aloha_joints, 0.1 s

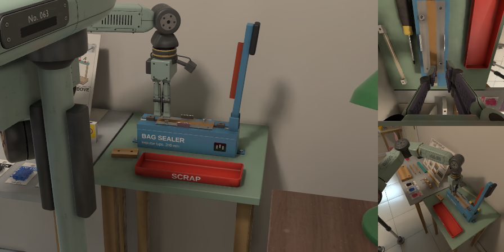R joints -45 108 91 99 72 86 30, 734 -52 119, 0 0 -100, -99 -11 0, 22. Torso joints 612. Base. Camera -449 -498 642, 87 27 -41, 31 -95 3
[-0.784, 1.886, 1.596, 1.736, 1.263, 1.498, 0.520, 0.18, 0.612, 0.000, 0.000, 0.000]

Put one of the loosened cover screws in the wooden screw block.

[-0.783, 1.880, 1.603, 1.739, 1.271, 1.492, 0.517, 0.18, 0.612, 0.000, 0.000, 0.000]
